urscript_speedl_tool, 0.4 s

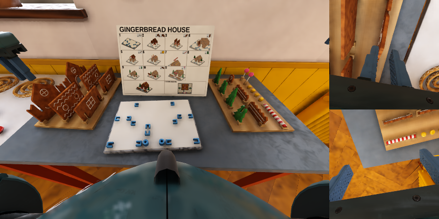R 397 72 237, -1 100 -1, 1 1 100, 110. L -463 190 332, -1 100 1, -100 -1 6, 20. Base. Head 1 47. Camera 359, 0 73 69, 100 0 0

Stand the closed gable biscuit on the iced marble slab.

speedl(in_tool([0.000, 0.000, 0.000, 0.00, 0.00, 0.00]), a=5) # right
rq_move(0) # right
speedl(in_tool([-0.001, -0.010, 0.089, 0.02, 0.00, 0.00]), a=5) # left
rq_move(210) # left
set_base([0.000, 0.000, 0.000])
set_head([0.00, 0.00])
